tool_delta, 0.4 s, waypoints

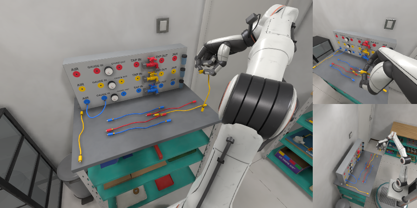R 196 293 585, -47 84 -27, -50 0 87, 0, tips 24 50 155, 26 78 157, 9 64 89, -14 61 79, -31 59 72. Base. Head -23 38. Camera 586, 0 62 78, 100 0 0

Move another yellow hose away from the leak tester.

R497499513500500500501t501507497i501495497m500500500r499500500l501500500 B500500500
